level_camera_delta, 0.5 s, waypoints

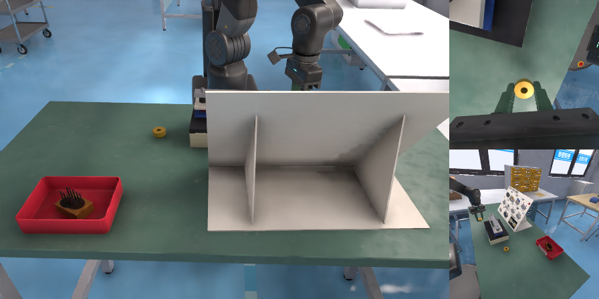R 210 437 824, 0 100 0, -31 0 95, 32. Base. Camera 485, 1 58 81, 100 -1 0

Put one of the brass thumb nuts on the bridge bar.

R441391452499408499490
